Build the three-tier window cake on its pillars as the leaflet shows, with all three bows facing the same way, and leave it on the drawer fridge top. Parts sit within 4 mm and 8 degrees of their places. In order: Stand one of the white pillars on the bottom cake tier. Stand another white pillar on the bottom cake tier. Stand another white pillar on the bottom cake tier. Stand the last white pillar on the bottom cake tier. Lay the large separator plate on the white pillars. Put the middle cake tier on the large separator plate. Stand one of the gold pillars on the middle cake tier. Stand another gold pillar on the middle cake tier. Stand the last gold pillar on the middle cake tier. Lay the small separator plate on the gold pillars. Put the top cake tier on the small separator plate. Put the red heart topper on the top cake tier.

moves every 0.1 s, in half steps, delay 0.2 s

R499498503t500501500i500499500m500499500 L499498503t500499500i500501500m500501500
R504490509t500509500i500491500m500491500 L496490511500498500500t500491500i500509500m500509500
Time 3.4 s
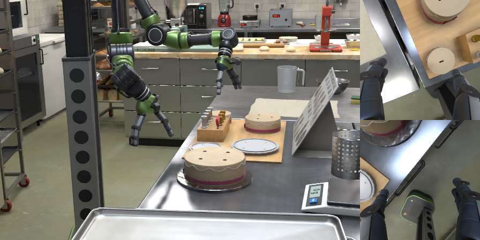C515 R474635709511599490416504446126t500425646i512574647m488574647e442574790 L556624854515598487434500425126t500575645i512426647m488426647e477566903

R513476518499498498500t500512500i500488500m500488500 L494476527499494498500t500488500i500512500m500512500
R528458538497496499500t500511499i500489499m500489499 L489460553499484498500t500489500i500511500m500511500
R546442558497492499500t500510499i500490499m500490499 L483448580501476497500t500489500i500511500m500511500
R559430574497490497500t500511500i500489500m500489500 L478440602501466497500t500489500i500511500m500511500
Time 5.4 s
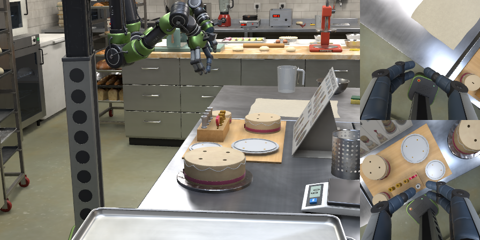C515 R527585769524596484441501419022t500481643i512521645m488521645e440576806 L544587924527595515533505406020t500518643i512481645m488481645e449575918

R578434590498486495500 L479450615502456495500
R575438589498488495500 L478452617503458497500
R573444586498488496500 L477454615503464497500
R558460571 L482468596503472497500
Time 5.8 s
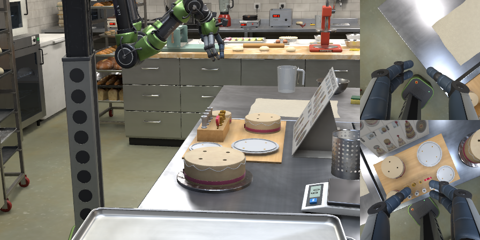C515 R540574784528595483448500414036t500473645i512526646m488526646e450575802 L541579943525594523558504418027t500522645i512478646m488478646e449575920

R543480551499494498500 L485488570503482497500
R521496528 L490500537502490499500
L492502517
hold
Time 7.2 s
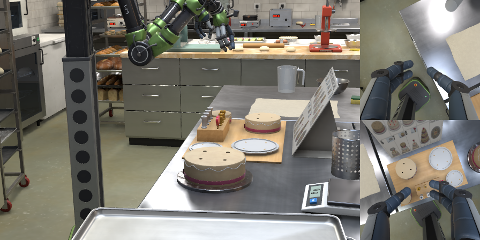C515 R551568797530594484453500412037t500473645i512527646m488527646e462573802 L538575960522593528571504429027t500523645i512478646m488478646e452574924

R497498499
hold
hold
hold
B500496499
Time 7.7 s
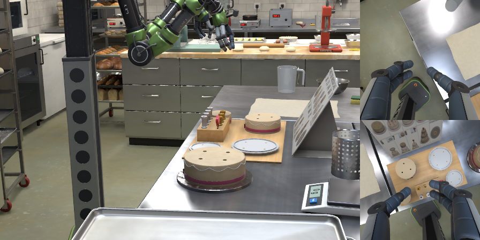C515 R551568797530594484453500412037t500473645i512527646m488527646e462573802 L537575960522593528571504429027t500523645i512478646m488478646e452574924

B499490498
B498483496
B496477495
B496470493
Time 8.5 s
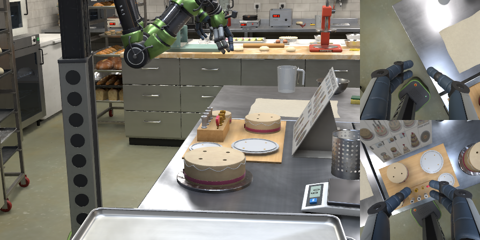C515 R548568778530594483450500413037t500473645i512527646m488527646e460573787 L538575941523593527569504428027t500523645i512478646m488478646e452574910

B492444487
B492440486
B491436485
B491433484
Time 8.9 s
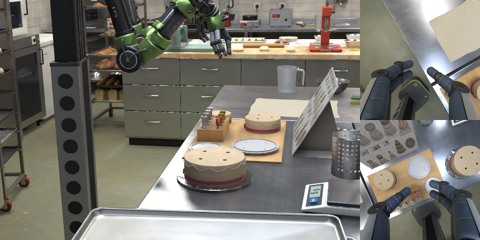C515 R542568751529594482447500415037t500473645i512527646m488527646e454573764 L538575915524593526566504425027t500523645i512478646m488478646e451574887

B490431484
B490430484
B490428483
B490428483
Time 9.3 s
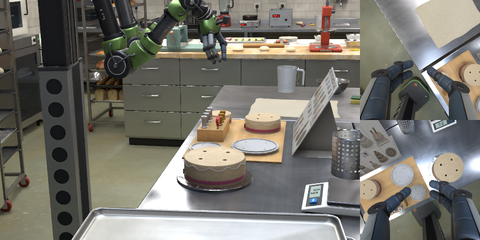C515 R533568716528594480443500418037t500473645i512527646m488527646e447573735 L538575880525593525563504422027t500523645i512478646m488478646e449574858

B490428483
B490430483
B490431484
B490433485
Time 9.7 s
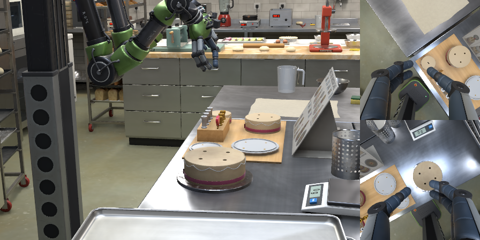C515 R523568680527594479439500420037t500473645i512527646m488527646e437573703 L535575844526593524559504419027t500523645i512478646m488478646e445574826

B491436485
B491439485
B492443486
B493448488
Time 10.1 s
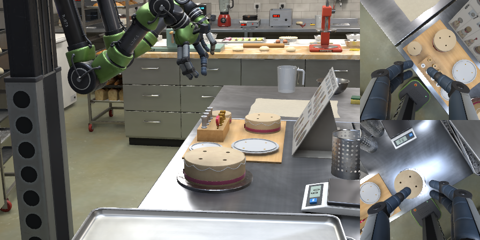C515 R511568648526594478436500423037t500473645i512527646m488527646e426573674 L530574811528593523555504417027t500523645i512478646m488478646e440574797

B494453489
B494458490
B495464492
B496470493
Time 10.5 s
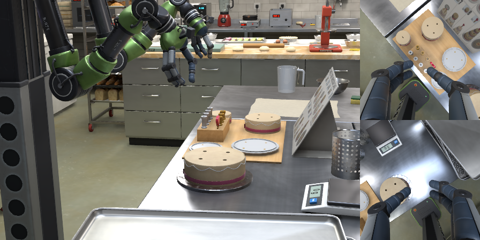C515 R501568623525594477433500426037t500473645i512527646m488527646e417573652 L526574785528593522552504415027t500523645i512478646m488478646e435574773

B497476494
B497482496
B498489498
hold
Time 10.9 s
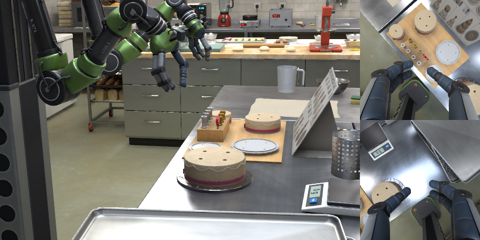C515 R495568609525594477432500427037t500473645i512527646m488527646e411573638 L523574771529593521550504414027t500523645i512478646m488478646e432574760

hold
hold
hold
hold
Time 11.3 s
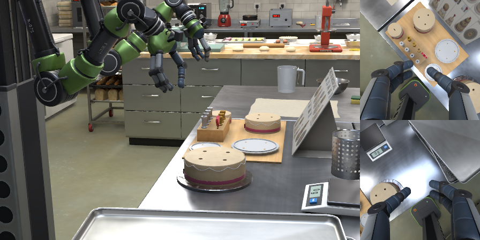C515 R494568608525594477432500427037t500473645i512527646m488527646e409573636 L523575769529593521550504414027t500523645i512478646m488478646e431574757

hold
hold
hold
hold
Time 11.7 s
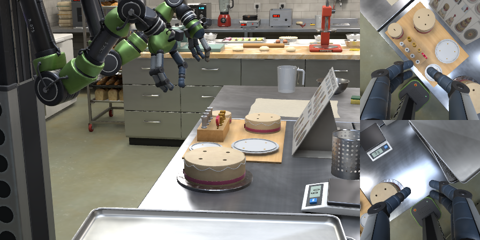C515 R494568608525594476432500427037t500473645i512527646m488527646e409573636 L523575769529593521550504414027t500523645i512478646m488478646e431574757

hold
hold
R498506501e502506499 L498506501e502506499
R497518499e502518499 L497516499e502518499
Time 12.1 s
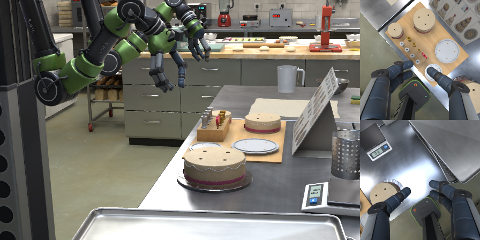C515 R494568608525594476432500427037t500473645i512527646m488527646e409573636 L523575769529593521550504414027t500523645i512478646m488478646e431574757

R497532499e502534499 L497532499e502534499
R497546499e500546500 L497546499e500546500
R498558501e496552502 L498558501e496552500
R498562501e493554503 L498562501e493554499
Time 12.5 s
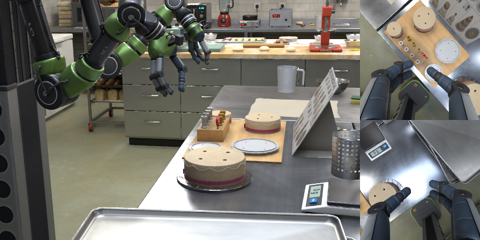C515 R494572608525594476432500427037t500473645i512527646m488527646e409576636 L523578769529593521550504414027t500523645i512478646m488478646e431577757

R496558502e495552502 L498558501e496552500
R496552500e498552501 L496552502e497552499
R496550500e500552500 L496550500e500552500
R497550499e502552499 L497550499e500552500
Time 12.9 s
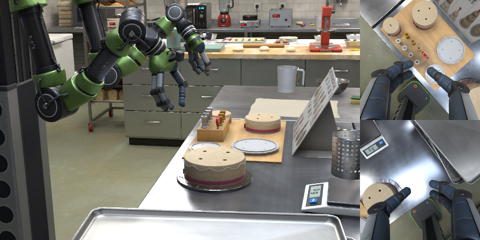C515 R494583608525594476432500427037t500473645i512527646m488527646e408585636 L523589769529593521550504414027t500523645i512478646m488478646e430586757

R498548501e504550498 L497548499e503552501
R498548501e504550498 L498548501e503550501
R498548501e502550499 L498548501e503550501
R498548501e502550499 L498548501e503550501
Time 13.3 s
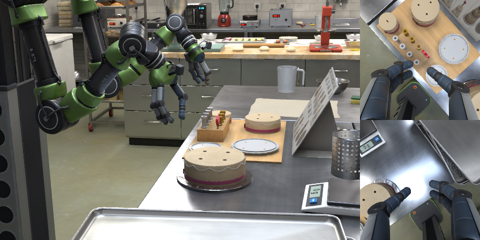C515 R494592608525594476432500427037t500473645i512527646m488527646e408594636 L523598769529593521550504414027t500523645i512478646m488478646e430595757

R498550501e502550499 L498550501e502550499
R498550501e502550499 L497550499e502550499
R497550499e502550499 L497550499e502550499
R497548499e502550499 L497548499e502550499
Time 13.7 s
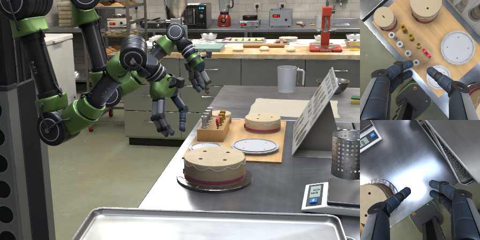C515 R494600608525594476432500427037t500473645i512527646m488527646e408603636 L523607769529593521550504414027t500523645i512478646m488478646e430604757

R497544499e504550498 L498544501e504550500
R498534501e511548495 L498534501e510548502
R498520501e509532496 L498520501e510534502
R498508501 L498508501
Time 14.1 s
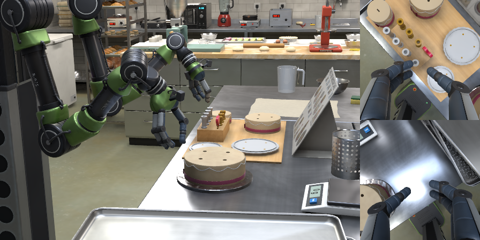C515 R494609608525594476432500427037t500473645i512527646m488527646e408612636 L523615769529593521550504414027t500523645i512478646m488478646e430613757

hold
hold
hold
hold
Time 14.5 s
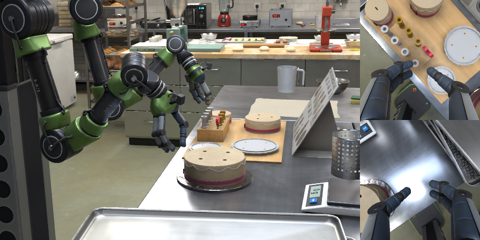C515 R494610608525594476432500427037t500473645i512527646m488527646e410616636 L523617769529593521550504414027t500523645i512478646m488478646e431617757

hold
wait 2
L499518507
L498538514
L498558521
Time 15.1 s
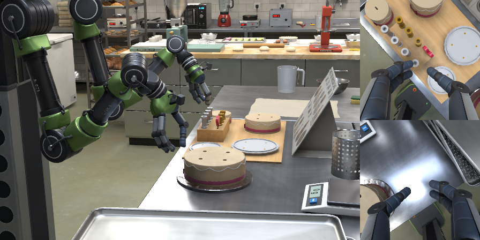C515 R494611608525594476432500427037t500473645i512527646m488527646e410616636 L523617769529593521550504414027t500523645i512478646m488478646e431617757

L496566521
L497572519
L499574512
L498568505
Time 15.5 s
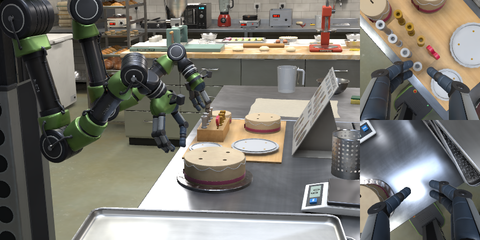C515 R494611608525594476432500427037t500473645i512527646m488527646e410616636 L523627773529593521550504414027t500523645i512478646m488478646e427617756

L498556501
L497534499
hold
hold
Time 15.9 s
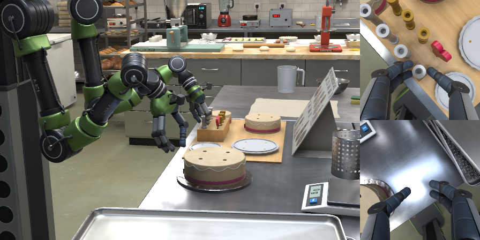C515 R494611608525594476432500427037t500473645i512527646m488527646e410616636 L523638774529593521550504414027t500523645i512478646m488478646e422618755

L498500501t500496500i500504500m500504500
Lt500495500i500505500m500505500
Li500505500m500505500
Lt500495500i500505500m500505500
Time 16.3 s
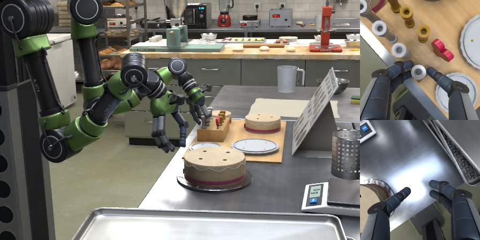C515 R494611608525594476432500427037t500473645i512527646m488527646e410616636 L523640774529593521550504414024t500521645i512480647m488480647e421618755

Lt500495500i500505500m500505500
Lt500495500i500505500m500505500
Lt500495500i500505500m500505500
Lt500499500i500501500m500501500
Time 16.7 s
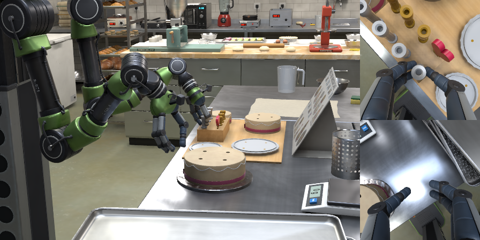C515 R494611608525594476432500427037t500473645i512527646m488527646e410616636 L523640774529593521550504414012t500515645i512486647m488486647e421618755

Lt500496498i500503498m500503498
Lt500492496i500506497m500506497
Lt500490496i500508497m500507497
hold
hold
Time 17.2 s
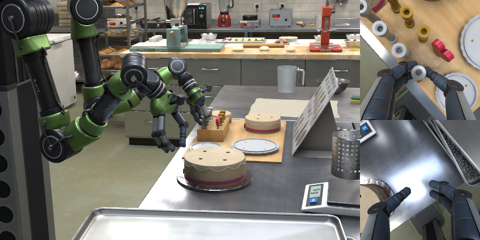C515 R494611608525594476432500427037t500473645i512527646m488527646e410616636 L523640774529593521550504414009t500513645i512487646m488487646e421618755

L497478499m500507497
L497454497
L498426486
L496414467500502500500
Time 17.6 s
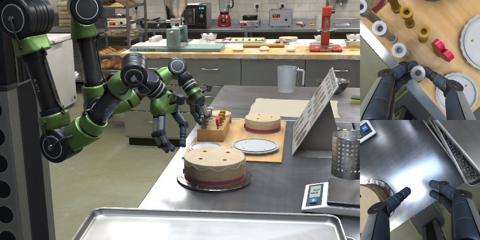C515 R494611608525594476432500427037t500473645i512527646m488527646e410616636 L523639774529593521550504414008t500513645i512487646m488487646e421618755

L493426431500504500500
L488450396500506500500
L485470373500508500500
L483478365499510503500
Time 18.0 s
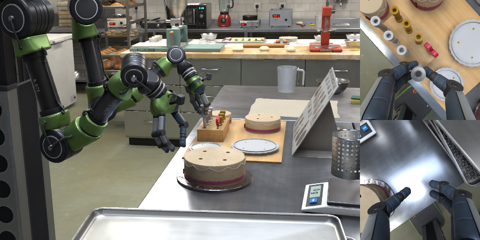C515 R494611608525594476432500427037t500473645i512527646m488527646e410616636 L522626769529593521549504413008t500513645i512488646m488487646e425618755

L484482362499512503500
L487484363499512503500
L487486363498512501500
L485486364496512502500
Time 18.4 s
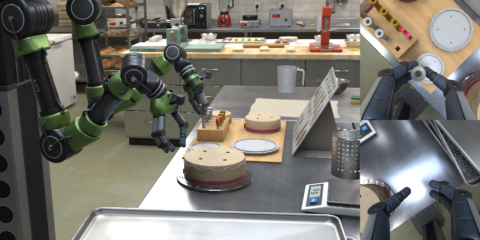C515 R494611608525594476432500427037t500473645i512527646m488527646e410616636 L520622746529594520544505411008t500513645i512488646m488487646e425618753

L485486364496512502500
L485486364497514503500
L485488364497514503500
L485490364497514503500
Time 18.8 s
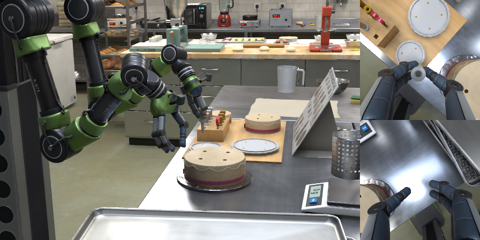C515 R494611608525594476432500427037t500473645i512527646m488527646e410616636 L518619722530594517538505408008t500513645i512488646m488487646e428617749

L485490364498512501500
L485490364498512501500
L484492362498510501500
L485494364496510502500
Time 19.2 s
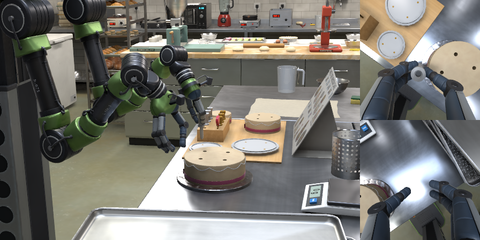C515 R494611608525594476432500427037t500473645i512527646m488527646e409616636 L516618698529595515531505405008t500513645i512488646m488487646e434615741

L485498369498508501500
L486504381498508501500
L489514413498506501500
L493520446
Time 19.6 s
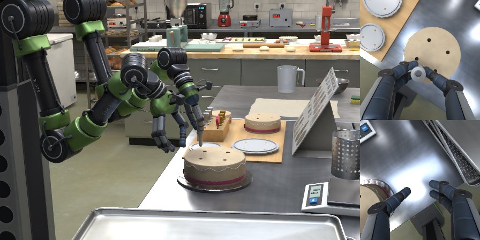C515 R494611608525594476432500427037t500473645i512527646m488527646e409616636 L514617673529595512525505403008t500513645i512488646m488487646e440612731

L496518477
hold
hold
hold
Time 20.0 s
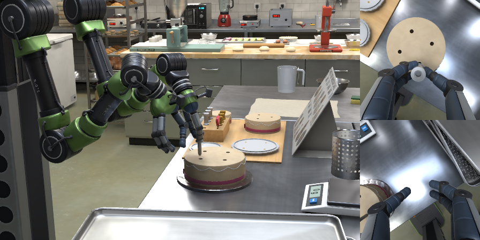C515 R494611608525594477432500427037t500473645i512527646m488527646e409616636 L513620661529595512523505403008t500513645i512488646m488487646e441610725

hold
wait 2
L500498504
hold
hold
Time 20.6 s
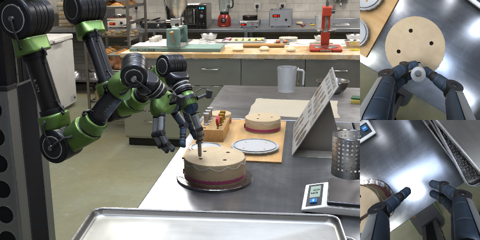C515 R494611608525594477432500427037t500473645i512527646m488527646e409616636 L513620661529595511522504403008t500513645i512488646m488487646e441610726

hold
hold
L502500505497500503500
L504502509495500504500
L504506509495500504500
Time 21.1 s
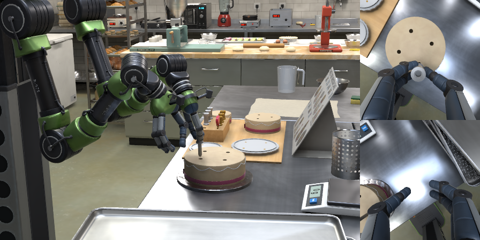C515 R494611608525594477432500427037t500473645i512527646m488527646e409616636 L513620661529595511522504403008t500513645i512488646m488487646e441610726

L501510506
L500512504
L499512503
L498514501
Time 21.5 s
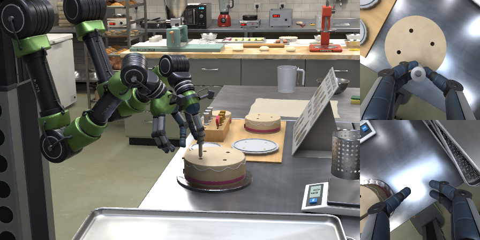C515 R494611608525594477432500427037t500473645i512527646m488527646e409616636 L514621662527596509522503403008t500513645i512488646m488487646e441611727

L498514501
L498514501
L499512503
L497512503
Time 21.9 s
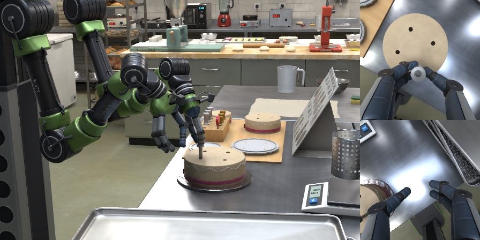C515 R494611608525594477432500427037t500473645i512527646m488527646e409616636 L514624662527596509522503403008t500513645i512488646m488487646e440611727

L497512503
L496514502
L498514501
L498514501
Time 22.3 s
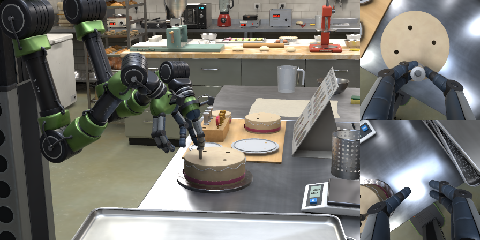C515 R494611608525594477432500427037t500473645i512527646m488527646e409616636 L514626662527596509522503403008t500513645i512488646m488487646e440612728

L499512503
L499512503
L499512503
L499512503
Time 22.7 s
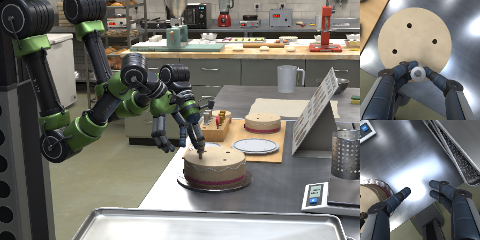C515 R494611608525594477432500427037t500473645i512527646m488527646e409616636 L513629662527596509522503403008t500513645i512488646m488487646e439612729

L499512503
L498514501
L498514501
L496514502
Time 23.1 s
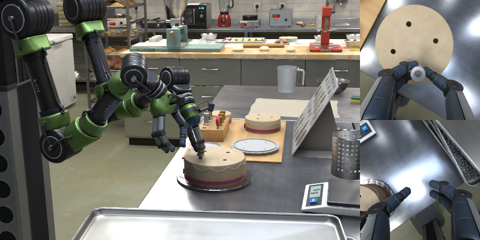C515 R494611608525594477432500427037t500473645i512527646m488527646e409616636 L514631662527596509522503403008t500513645i512488646m488487646e438612730

L499512503
hold
L499502503
hold
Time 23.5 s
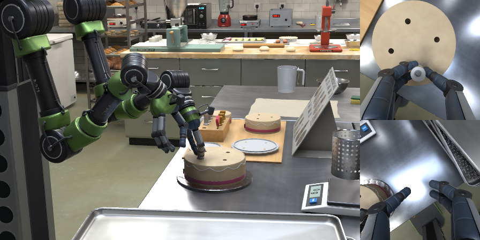C515 R494611608525594477432500427037t500473645i512527646m488527646e409616636 L513634662527596509522503403008t500513645i512488646m488487646e437613730

hold
Lt500495498i500504499m500504499
Lt500499500i500501500m500501500
Lt500501500i500499500m500499500
Lt500503500i500497500m500497500
Lt500504500i500496500m500496500
Lt500507500i500493500m500493500
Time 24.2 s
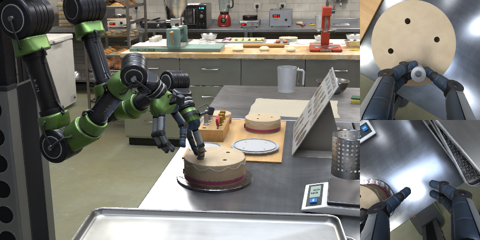C515 R494611608525594477432500427037t500473645i512527646m488527646e409616636 L513634662527596509522503403011t500514645i512487646m488486646e437613730

Lt500507500i500493500
hold
hold
hold
